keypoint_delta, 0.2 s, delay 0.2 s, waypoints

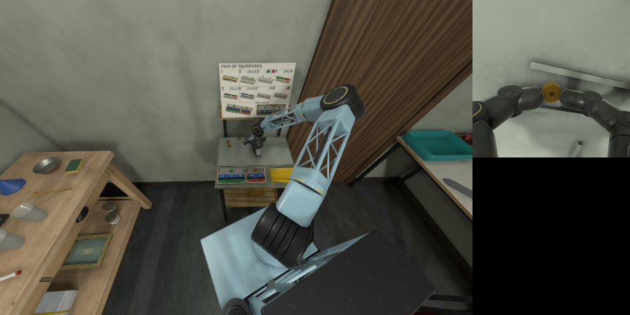R 139 917 796, -4 99 11, -24 -12 96, 17, tips 0 -21 158, 30 125 157, 0 20 161, -30 124 157. Camera 936, 0 78 63, 100 0 0

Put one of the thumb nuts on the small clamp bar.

R499496501499499513506503484t500502498i500494505m500493496r500491507
